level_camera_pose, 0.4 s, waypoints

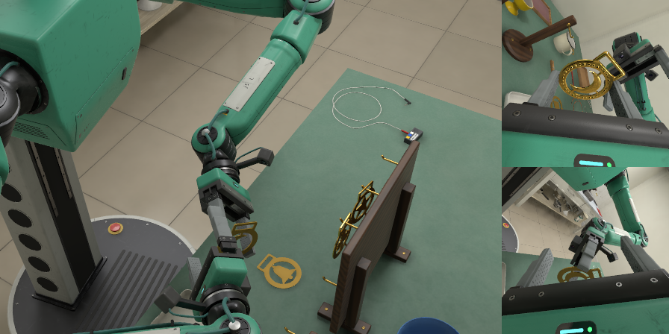R -77 790 607, -26 12 96, 34 -92 21, 100. L -29 853 651, 21 14 -97, -49 -84 -23, 74. Camera 1064, 0 72 70, 100 0 0
R481697402474512596534408521100 L493713413521514403451416477074

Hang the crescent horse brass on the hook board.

R461689405474513596534408521100 L515732414554547431468435431063
